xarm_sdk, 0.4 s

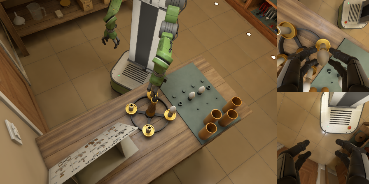R 172 -185 702, 0 0 -100, -8 100 0, 70, tips 18 -43 147, 18 43 147, -18 43 147, -18 -43 147. L 519 318 984, 0 1 -100, -100 3 0, 30, tips 18 23 147, 18 -23 147, -18 -23 147, -18 23 146. Base. Camera 1132 437 2029, -45 -16 -88, -46 88 8
right.set_servo_cartesian([172.2, -184.7, 701.8, -179.8, 0.1, -175.3])
right.set_gripper_position(471)
right.move_thumb(18.4, -43.3, 146.9)
right.move_index(18.4, 42.6, 146.8)
right.move_middle(-18.4, 42.6, 146.8)
right.move_ring(-18.4, -42.6, 146.8)
left.set_servo_cartesian([519.1, 317.7, 984.0, -180.0, 0.5, -91.5])
left.set_gripper_position(204)
left.move_thumb(18.2, 23.2, 146.8)
left.move_index(18.4, -23.1, 146.7)
left.move_middle(-18.4, -23.1, 146.8)
left.move_ring(-18.4, 23.1, 146.5)
base.move(0.0, 0.0, 0.0)

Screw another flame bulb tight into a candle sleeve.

right.set_servo_cartesian([172.1, -184.8, 701.8, -179.7, 0.1, -175.3])
right.set_gripper_position(472)
right.move_thumb(18.4, -43.2, 146.9)
right.move_index(18.4, 42.9, 146.8)
right.move_middle(-18.4, 42.9, 146.8)
right.move_ring(-18.4, -42.9, 146.8)
left.set_servo_cartesian([519.3, 317.0, 984.3, -180.2, 0.5, -43.7])
left.set_gripper_position(148)
left.move_thumb(18.2, 18.2, 146.8)
left.move_index(18.4, -18.1, 146.7)
left.move_middle(-18.4, -18.1, 146.8)
left.move_ring(-18.4, 18.1, 146.5)
